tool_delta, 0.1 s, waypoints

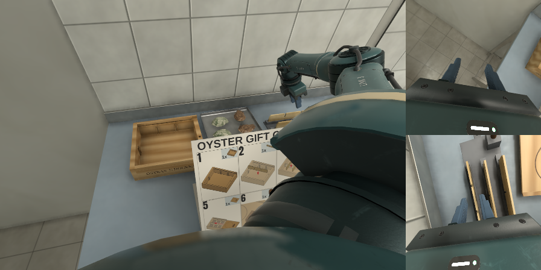R 394 475 656, 46 88 8, 19 -1 -98, 28. L -466 377 110, -31 82 49, 84 -1 54, 56. Base. Head -42 46. Camera 582, 0 72 70, 100 0 0

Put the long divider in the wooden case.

R484499546500500500500 L500500500 B501500500 E502500
